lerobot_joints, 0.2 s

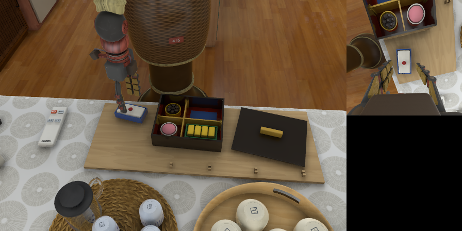R joints 26 24 39 95 0 22 -86, 481 -220 97, 0 0 -100, 87 -50 0, 71. Torso joints 264. Camera 1172 -175 792, -64 9 -76, 19 98 -4
{"j1.pos": 26.0, "j2.pos": 23.5, "j3.pos": 39.3, "j4.pos": 95.5, "j5.pos": 0.2, "j6.pos": 21.7, "j7.pos": -86.4, "grip.pos": 54, "t1.pos": 264.3}

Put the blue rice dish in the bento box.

{"j1.pos": 26.3, "j2.pos": 24.0, "j3.pos": 39.6, "j4.pos": 95.2, "j5.pos": 0.1, "j6.pos": 21.2, "j7.pos": -86.3, "grip.pos": 54, "t1.pos": 264.3}
